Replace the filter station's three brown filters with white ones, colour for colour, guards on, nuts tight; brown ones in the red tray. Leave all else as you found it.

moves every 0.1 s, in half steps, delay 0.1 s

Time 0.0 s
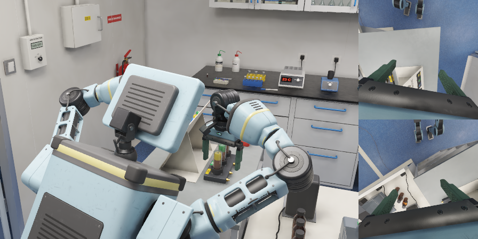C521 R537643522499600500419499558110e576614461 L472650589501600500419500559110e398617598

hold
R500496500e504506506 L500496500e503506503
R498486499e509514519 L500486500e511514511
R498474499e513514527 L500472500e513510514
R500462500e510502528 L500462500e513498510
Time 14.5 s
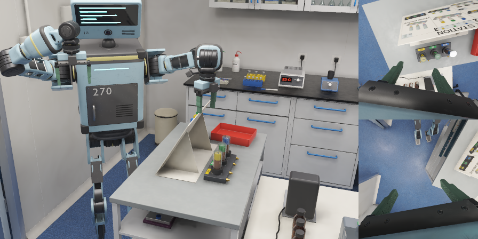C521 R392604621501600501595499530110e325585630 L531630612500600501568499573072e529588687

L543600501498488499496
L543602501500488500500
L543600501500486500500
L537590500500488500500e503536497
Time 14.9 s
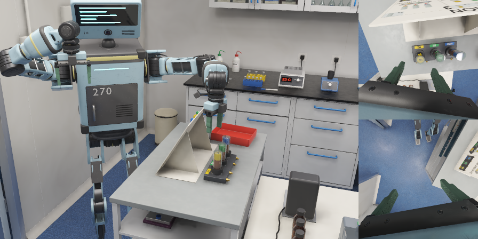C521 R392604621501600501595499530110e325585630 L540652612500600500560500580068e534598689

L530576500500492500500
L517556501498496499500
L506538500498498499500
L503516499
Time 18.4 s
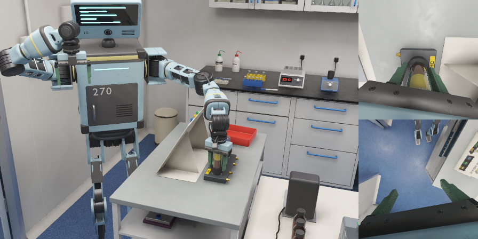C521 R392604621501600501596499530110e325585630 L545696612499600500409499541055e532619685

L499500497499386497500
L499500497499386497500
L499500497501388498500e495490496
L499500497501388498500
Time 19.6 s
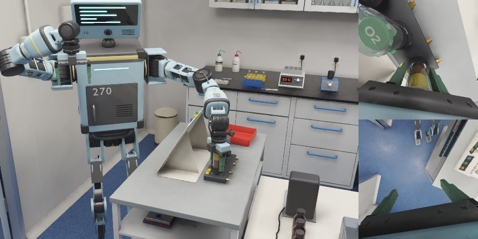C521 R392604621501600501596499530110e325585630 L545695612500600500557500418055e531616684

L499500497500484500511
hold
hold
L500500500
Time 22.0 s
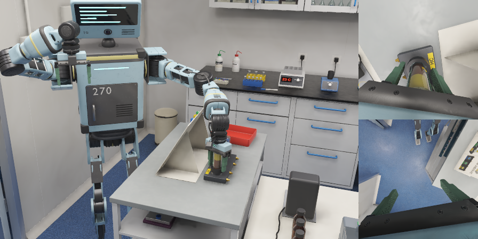C521 R392604621501600501595499530110e325584630 L544696612500600500439500579066e532619685

L502500501500612500500
L500500500500612500500
L500500500502612501500
L500500500502612501500
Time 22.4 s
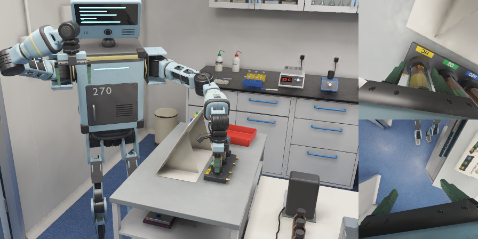C521 R392604621501600501596499530110e325585630 L544695612500600500520500598066e532620686

L500500500499604502500
L502500501499564502500e502494501
L500500500500524500480
hold
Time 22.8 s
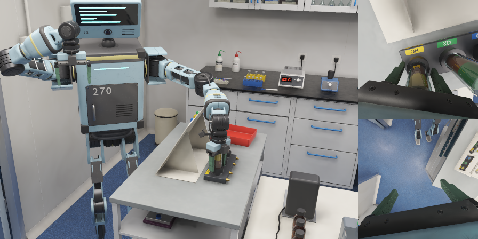C521 R392604621501600501596499530110e325585630 L545695612500600500573500569066e532620686

hold
hold
L500500500500492500500
L500500500500450500500
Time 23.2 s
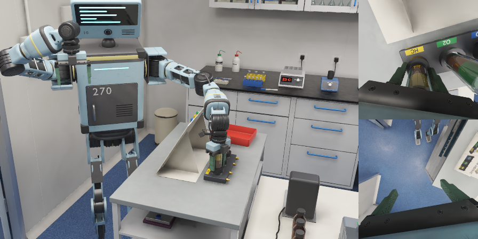C521 R392603621501600501595499530110e325585630 L545695612500600500571500570055e532620686

L498500499500408500500
L498500499500388500500
L498500499501384498500
L498500499501384498500
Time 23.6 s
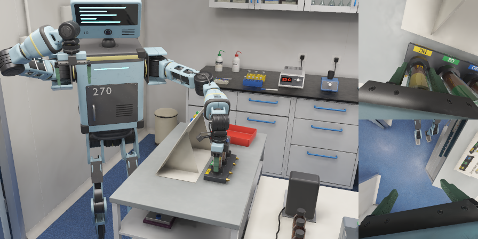C521 R392604621501600501595499530110e325585630 L545695612500600500512500599055e532620686

L498500499500386500500
L498500499500384500500
L498500499501384498500
L498500499501384498500e499490497
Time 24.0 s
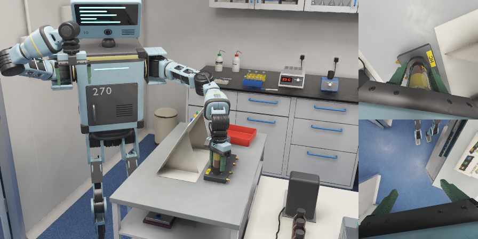C521 R392604621501600501595499530110e325585630 L545695612500600500432500573055e532620686

L498500499500384500500
L498500499501386498500
L500500500501384498500
L500500500501384498500
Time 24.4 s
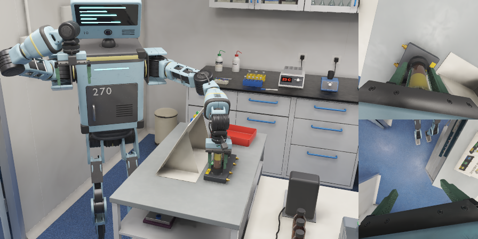C521 R392604621501600501596499530110e325585630 L545695612500600500400500495055e532618685

L500500500501384498500
L500500500501384498500
L500500500501384498500e495490496
L500500500501384498500
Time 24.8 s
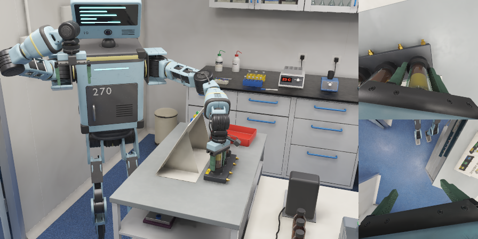C521 R392604621501600501596499530110e325585630 L545695612499600499441499420055e532618685

L500500500502384496500
L500500500503386497500
L500500500503384499500
L500500500502384501500
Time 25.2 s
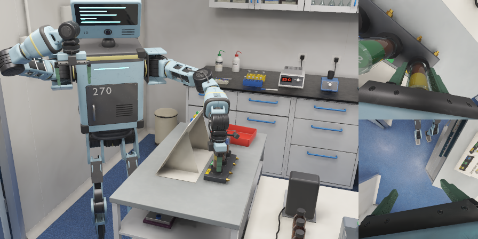C521 R392604621501600501595499530110e325585630 L545695612500600499523499403055e531616685

L500500500502392501500
L500500500502434501500
L500500500502476501511
hold
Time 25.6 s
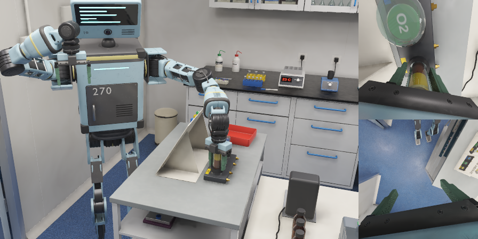C521 R392604621501600501596499530110e325585630 L545695612500600499576499435055e531615684

hold
hold
hold
hold
L498502499500548500500
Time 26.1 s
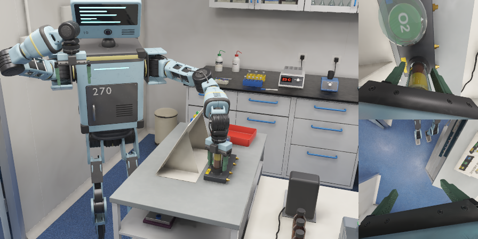C521 R392603621501600501596499530110e325585630 L545695612500600500577500436066e531616684

L498502499500596500500
L500500500500612500500
L502500501500612500500e502498501
L500500500500614500500
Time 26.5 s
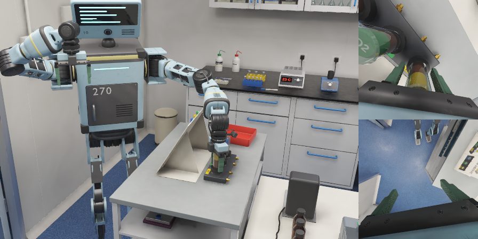C521 R392604621501600501596499530110e325585630 L544695612500600500519500402066e531616684

L500500500499612502500
L500500500499612502500
L500502500500612500500
L500500500500612500500
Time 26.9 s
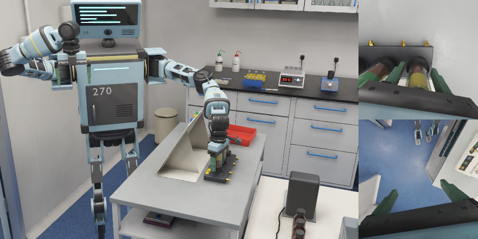C521 R392603621501600501596499530110e325585630 L544695612500600500439500421066e532617685

L502500501500614500500
L500500500500614500500
L500500500500612500500
L500500500501612503500
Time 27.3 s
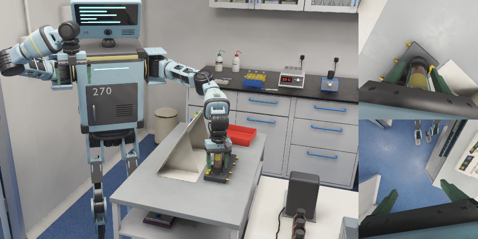C521 R392604621501600501596499530110e325585630 L544695612500600500400500495066e532618685

L500500500501612503500
L498500499500614500500e500498500
L500500500500614500500
L500500500499614502500
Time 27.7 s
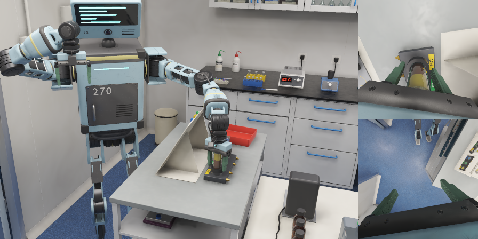C521 R392604621501600501596499530110e325585630 L544695612500600500431500572066e532619685

L500500500499612502500
L500500500500612500500
L500500500500614500500
L500502500502614501500
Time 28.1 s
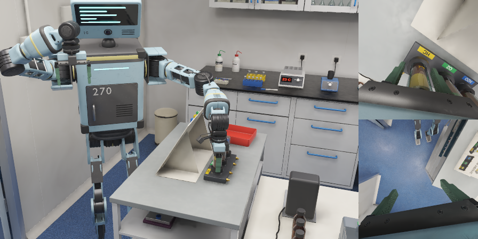C521 R392604621501600501596499530110e325585630 L544695612500600500510500600066e532620686

L500502500502604501500
L498500499499566502500
L500500500499522502480
L500500500500502500500
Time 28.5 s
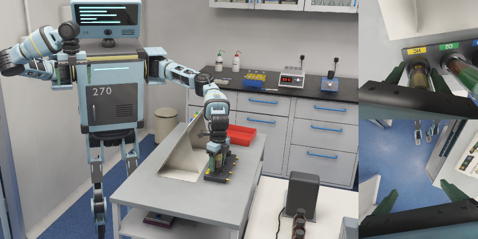C521 R392604621501600501596499530110e325585630 L544695612500600500565500576065e532621686

hold
hold
L498500499500492500500
L498500499500452500500e499492497
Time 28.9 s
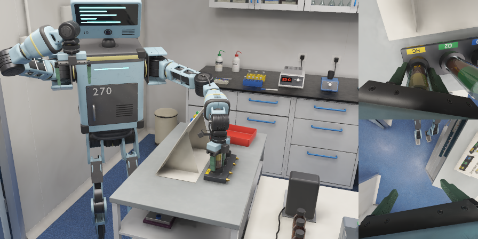C521 R392604621501600501595499530110e325585630 L544695612500600500563500577055e532621686

L499500497500410500500
L499500497501392498500
L498500499501388498500
L498500499501386498500
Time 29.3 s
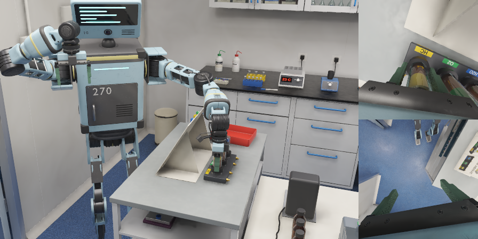C521 R392604621501600501595499530110e325585630 L544695612500600500505500600055e532620685

L498500499501386498500
L498500499501388498500
L498500499501386498500
L498500499501388498500e497490497
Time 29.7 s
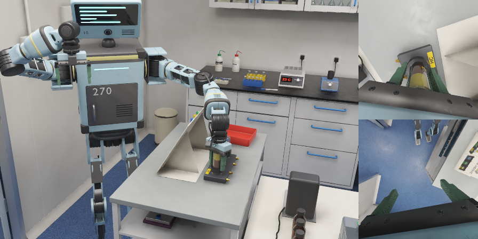C521 R392604621501600501596499530110e325585630 L544695612500600500427500568055e532619685

L498500499501388498500
L498500499501386498500
L498500499501388498500
L498500499501388498500
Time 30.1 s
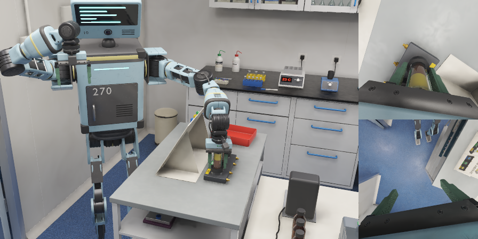C521 R392604621501600501596499530110e325585630 L545695612499600500401499490055e532618685

L498500499501388498500
L498500499501388498500
L498500499501388498500
L498500499501386498500
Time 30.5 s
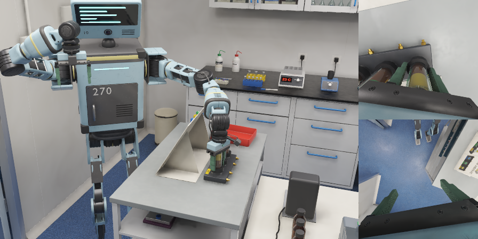C521 R392604621501600501595499530110e325585630 L545695612499600499451499413055e532617685

L498500499503384499500e494488493
L498500499503382499500
L498500499503380499500
L498500499503382499500
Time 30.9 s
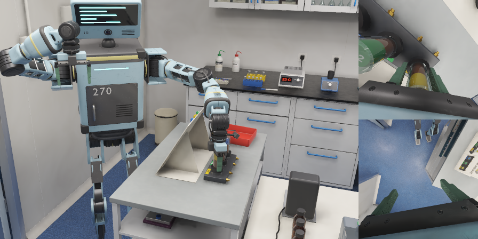C521 R392604621501600501596499530110e325585630 L545695612500600499526499403055e532616685

L496500498503382499500
L498500499502396501500
L498500499502442501500
L498500499502482501511
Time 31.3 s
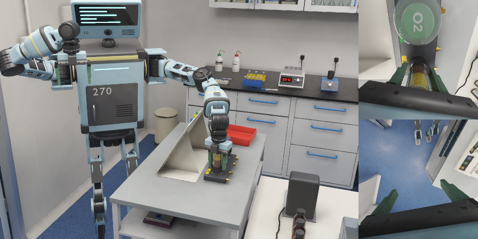C521 R392603621501600501596499530110e325585630 L545695612500600500587499451055e531615684

hold
hold
L500500500
hold
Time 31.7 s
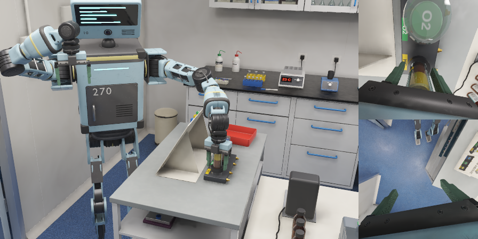C521 R392604621501600501596499530110e325585630 L544695612500600500589500454066e531615684

hold
L500500500500548500500
L500500500500598500500
L500500500499614502500
L500500500499614502500
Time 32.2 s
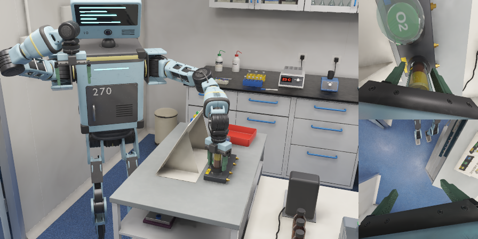C521 R392604621501600501596499530110e325585630 L544695612500600500566500425066e531615684

L500500500500616500500
L500500500500614500500
L500500500500614500500
L502500501499614502500e500500500
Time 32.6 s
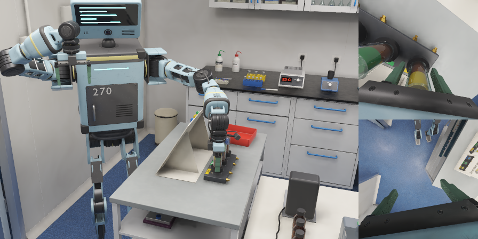C521 R392604621501600501596499530110e325585630 L544695612500600500486500401066e532617685

L502502501499616502500
L501500498500616500500
L500502500500616500500
L498500499499616502500
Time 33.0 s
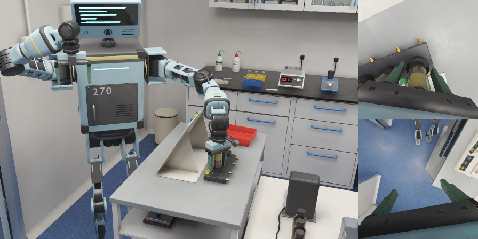C521 R392604621501600501595499530110e325585630 L544695612500600500415500447066e532617685

L500500500500614500500
L500500500500614500500
L500500500499614502500
L502500501499614502500
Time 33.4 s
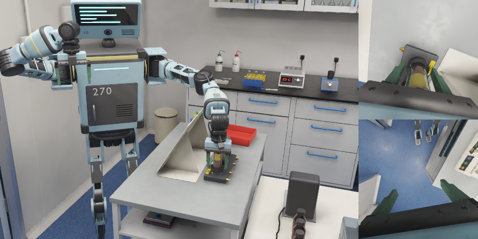C521 R392604621501600501596499530110e325585630 L544695612500600500405500531066e532619685

L500500500500614500500
L500500500500616500500e499496497
L500500500500614500500
L500498500500616500500
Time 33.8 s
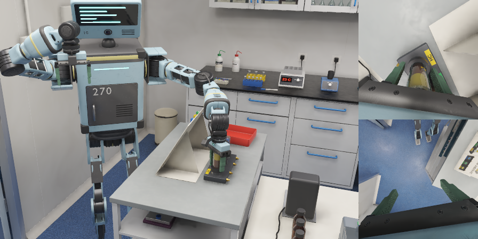C521 R392604621501600501596499530110e325585630 L544695612500600500462500593066e532619685

L500500500502616501500
L500500500502616501500
L498500499499616502500
L500500500499606502500
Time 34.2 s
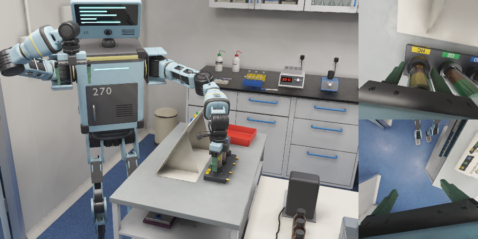C521 R392604621501600501596499530110e325585630 L544695612500600500548500588066e532620685

L500500500500564500500
L500502500500522500480
hold
L500500500
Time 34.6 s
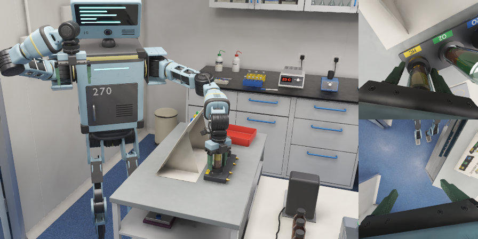C521 R392604621501600501596499530110e325585630 L544695612500600500585500553064e532620686

hold
L498498499500492500500
L498498499500452500500
L498498499500410500500
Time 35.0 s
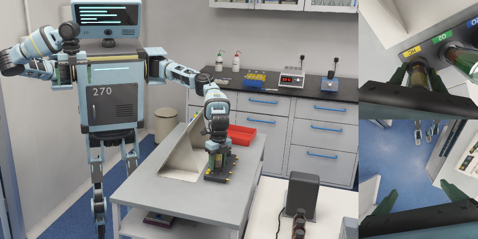C521 R392604621501600501595499530110e325585630 L545695612500600500583500555055e532620686

L498498499500390500500
L498498499501388498500e497490497
L498498499501386498500
L498498499501386498500
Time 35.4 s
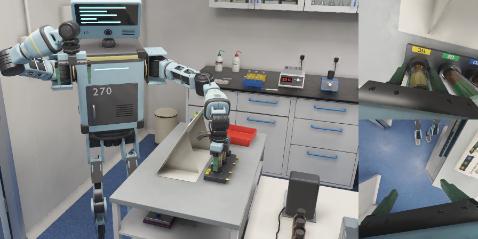C521 R392603621501600501595499530110e325585630 L545695612500600500523500597055e532620686

L498498499500388500500
L498498499500388500500
L498498499501388498500
L498498499501388498500
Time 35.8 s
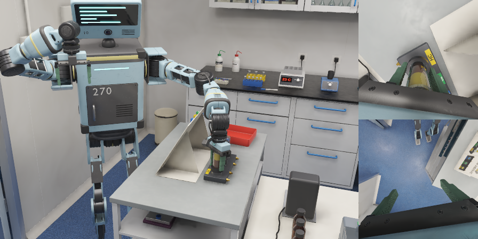C521 R392604621501600501596499530110e325585630 L545695612500600500442500581055e532619686

L498498499500388500500
L499498497500388500500e497490497
L499498497501386498500
L499498497501386498500
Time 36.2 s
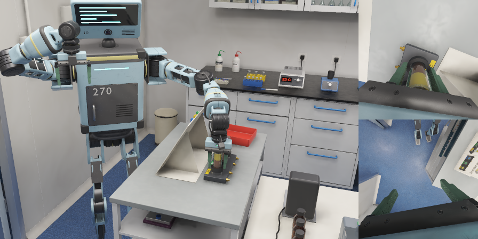C521 R392604621501600501596499530110e325585630 L545695612500600500400500510055e532618685

L499498497501388498500
L498498499501388498500
L498498499501388498500
L499498497501386498500
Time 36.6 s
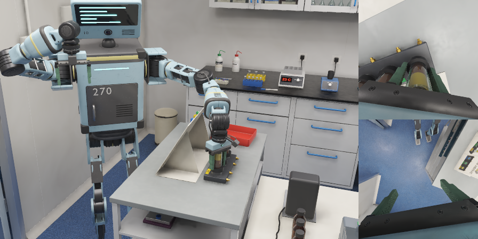C521 R392603621501600501595499530110e325585630 L544694612499600500427499431055e532617685

L499498497501388498500
L499498497502388496500
L498498499503386499500e492488492
L498498499503386499500
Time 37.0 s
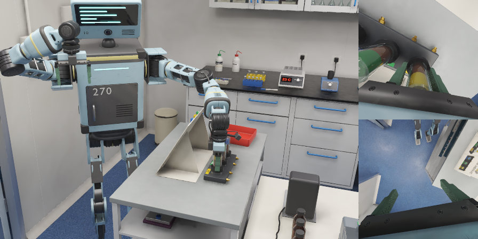C521 R392603621501600501595499530110e325585630 L544694612500600499504499400055e532616685

L498498499503388499500
L498498499500394500500
L500500500500434500500
L498500499500478500511
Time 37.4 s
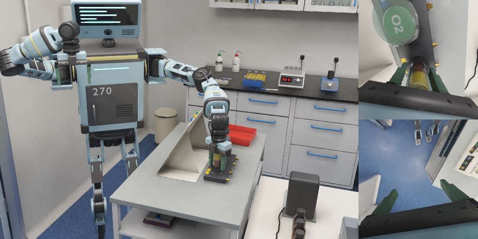C521 R392604621501600501596499530110e325585630 L544694612500600500577500436055e531614684

L498502499500496500500
hold
L502500501
hold
